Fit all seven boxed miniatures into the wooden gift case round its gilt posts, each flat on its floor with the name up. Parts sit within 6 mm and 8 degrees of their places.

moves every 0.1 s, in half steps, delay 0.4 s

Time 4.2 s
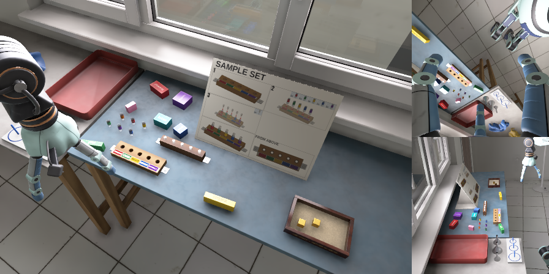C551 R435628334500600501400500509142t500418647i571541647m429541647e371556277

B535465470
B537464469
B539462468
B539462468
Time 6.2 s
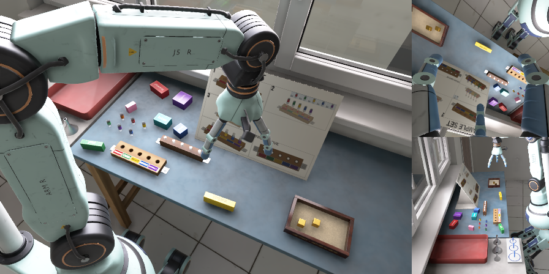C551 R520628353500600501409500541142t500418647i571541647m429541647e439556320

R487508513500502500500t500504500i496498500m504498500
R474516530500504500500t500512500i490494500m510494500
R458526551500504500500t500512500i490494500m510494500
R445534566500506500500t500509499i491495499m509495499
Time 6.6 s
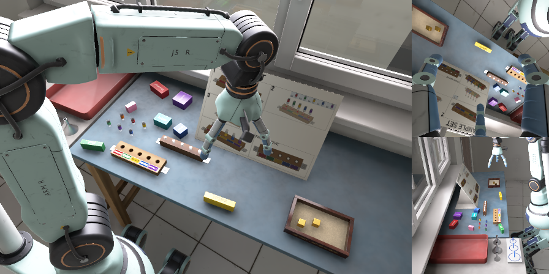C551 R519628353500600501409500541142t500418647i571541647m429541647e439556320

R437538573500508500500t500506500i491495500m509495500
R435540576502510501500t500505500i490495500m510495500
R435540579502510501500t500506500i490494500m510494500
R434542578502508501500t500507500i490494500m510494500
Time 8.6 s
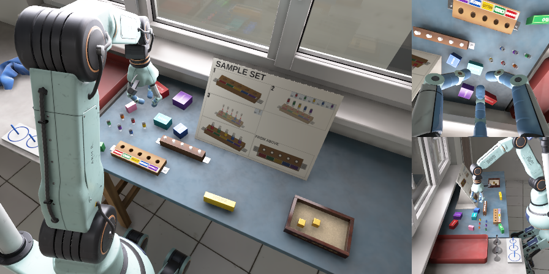C551 R452669428501600499425501566028t500473644i517510643m483510643e447567350

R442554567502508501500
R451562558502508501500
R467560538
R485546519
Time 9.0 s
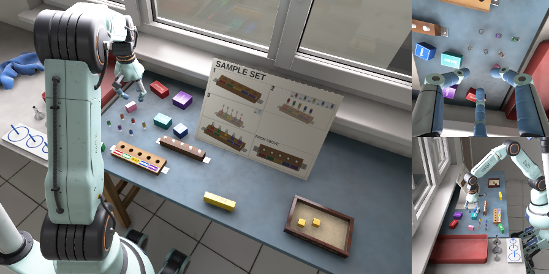C551 R439677441500600499429501570045t500469646i527515647m473515647e444574362

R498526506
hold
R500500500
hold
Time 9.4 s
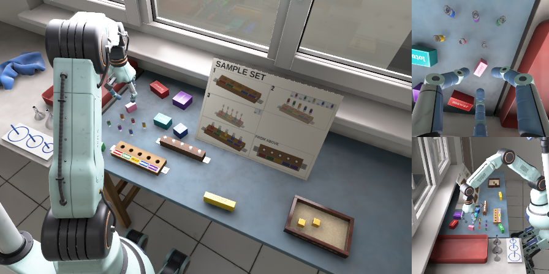C551 R429690451500600499431501573047t500469646i528516647m472516647e438587376

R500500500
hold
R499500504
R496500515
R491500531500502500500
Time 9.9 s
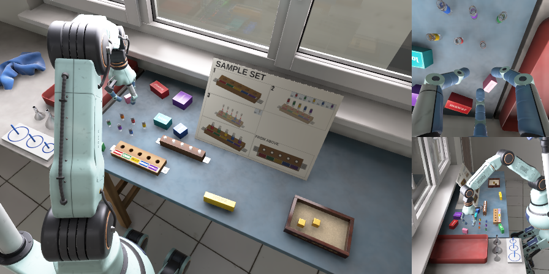C551 R429691452500600500432500573047t500469646i528516647m472516647e439587376

R487502548
R486502553500502500500
R487504546500502500500
R491502531
hold
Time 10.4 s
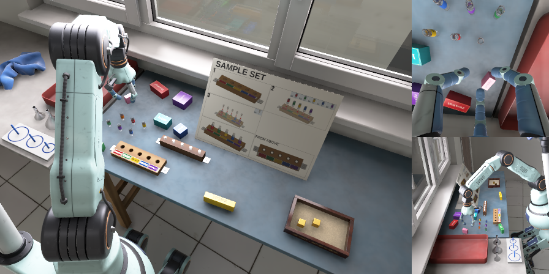C551 R428691455500600500432500573047t500469646i528516647m472516647e438589378

hold
R500500500
hold
R499506502500502500500
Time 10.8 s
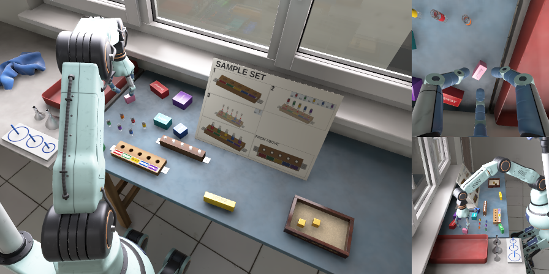C551 R425692464500600499433500574047t500469646i528516647m472516647e436598384

R500516503500504500500
R500524503
R500526500
R500526500500502500500
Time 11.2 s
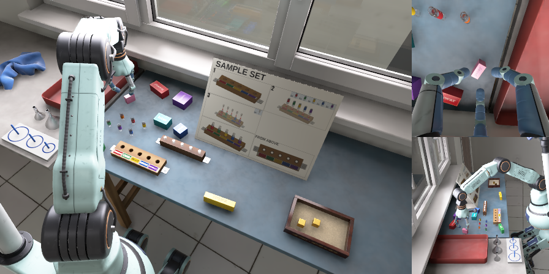C551 R425692465500600500433500574047t500469646i528516647m472516647e436598384

R500524500
R500516500
R500508500
R500502500
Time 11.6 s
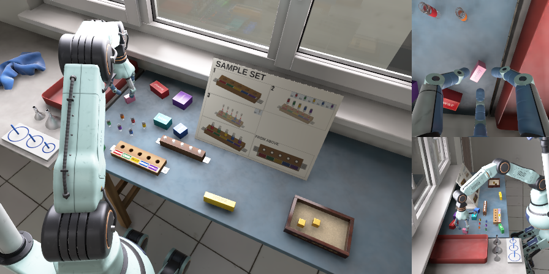C551 R425696465500600499434500575047t500469646i528516647m472516647e435600386

hold
Rt500505500i495497500m505497500
hold
Rt500505500i495497500m505497500
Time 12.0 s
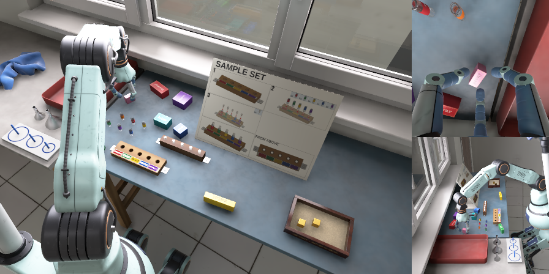C551 R425700465500600499435500576047t500469646i528516647m472516647e435602387

Rt500505500i495497500m505497500
Rt500505500i495497500m505497500
Rt500505500i495497500m505497500
Rt500505500i495497500m505497500
